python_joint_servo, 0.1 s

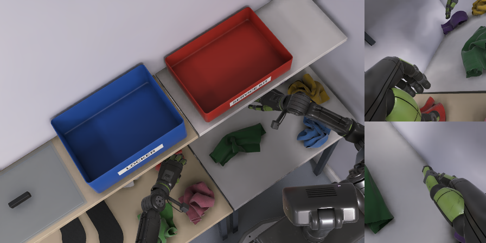R joints 26 40 -25 113 37 -79 20, 493 -225 102, 0 0 -100, 97 25 0, 25, tips 58 101 76, 24 136 105, 4 146 109, -17 140 103, -39 121 88. L joints 57 63 -79 102 117 -19 -51, 494 175 106, 24 -35 -91, -52 75 -42, 38, tips 15 -20 124, 20 -73 126, 4 -73 125, -12 -73 122, -27 -76 109. Torso joints 428. Base. Camera -57 321 1932, 36 -13 -92, -55 -83 -10
right.servo_j([0.449, 0.692, -0.432, 1.966, 0.643, -1.385, 0.356])
right.gripper.move(0.025)
right.move_thumb(0.058, 0.101, 0.076)
right.move_index(0.024, 0.136, 0.105)
right.move_middle(0.004, 0.146, 0.109)
right.move_ring(-0.017, 0.140, 0.103)
right.move_little(-0.039, 0.121, 0.088)
left.servo_j([0.992, 1.107, -1.379, 1.785, 2.034, -0.334, -0.888])
left.gripper.move(0.038)
left.move_thumb(0.015, -0.020, 0.124)
left.move_index(0.020, -0.073, 0.126)
left.move_middle(0.004, -0.073, 0.125)
left.move_ring(-0.012, -0.073, 0.122)
left.move_little(-0.027, -0.076, 0.109)
torso.move(0.428)
base.move(0.000, 0.000, 0.000)

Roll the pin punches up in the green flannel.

right.gripper.move(0.000)
right.move_thumb(0.041, 0.065, 0.088)
right.move_index(0.017, 0.059, 0.127)
right.move_middle(0.005, 0.054, 0.099)
right.move_ring(-0.012, 0.055, 0.100)
right.move_little(-0.030, 0.065, 0.097)
left.move_thumb(0.015, -0.019, 0.124)
left.move_index(0.021, -0.073, 0.125)
